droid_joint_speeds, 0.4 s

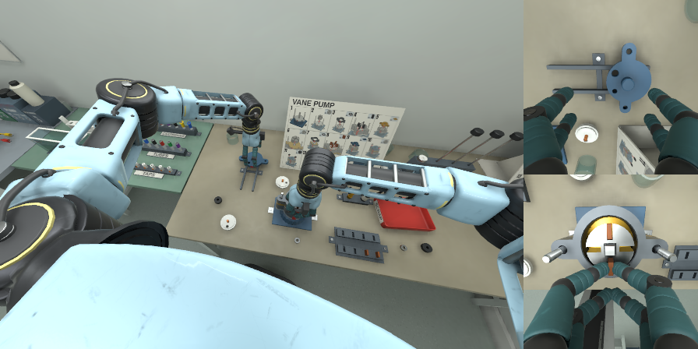R joints 82 20 -101 110 -101 80 -11, 355 -5 924, -1 0 -100, 21 -98 0, 0, tips 19 -8 130, 19 8 131, -19 6 130, -19 -4 130. L joints 86 38 -110 76 -87 67 50, 543 233 883, 0 0 -100, 98 20 0, 88, tips 18 52 131, 19 -52 131, -19 -53 131, -19 52 131. Torso joints 758. Base. Head 21 57. Camera 120 27 1445, 51 20 -84, 37 -93 0

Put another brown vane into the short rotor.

[0.00, 0.00, 0.00, 0.00, 0.00, 0.00, 0.00, 0.94, 0.000, -0.051, 0.020, 0.000, 0.071, 0.033, 0.000, 0.064, 0.030, 0.000, -0.066, 0.033, 0.00, 0.00, 0.00, 0.00, 0.00, 0.00, 0.00, 0.21, 0.000, 0.000, 0.000, 0.000, 0.000, 0.000, 0.000, 0.000, 0.000, 0.000, 0.000, 0.000, 0.000, 0.000, 0.000, 0.000, 0.00, 0.00]
